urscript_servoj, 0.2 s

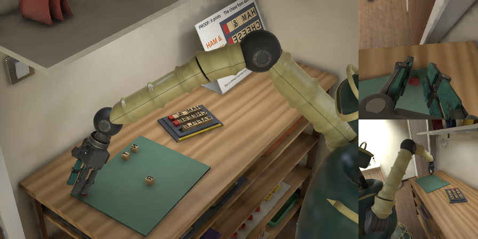R joints 140 -14 28 81 14 -33 139, 828 260 55, 25 43 -86, 86 -51 0, 30. Torso joints 367. Base. Camera -11 1078 1150, 41 -69 -60, -86 -51 0
servoj([2.4463, -0.2444, 0.4855, 1.4120, 0.2441, -0.5676, 2.4213])
rq_move(186)
set_torso([0.367])
set_base([0.000, 0.000, 0.0000])

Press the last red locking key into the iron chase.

servoj([2.4433, -0.2447, 0.4847, 1.4139, 0.2448, -0.5628, 2.4192])
set_base([0.000, 0.000, -0.0001])
